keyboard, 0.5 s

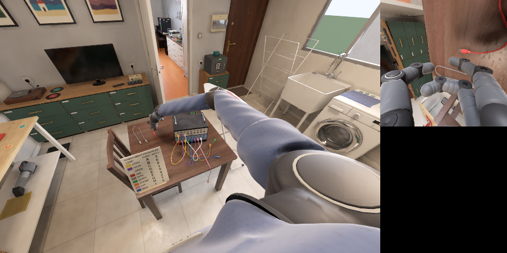R -358 842 911, -37 75 55, 23 64 -73, 8, tips 0 -33 168, 15 21 178, -15 -25 119. Base. Camera 1738, 0 69 72, 100 0 0

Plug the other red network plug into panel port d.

> a1 f17 s1 i14 q18 l22 x1
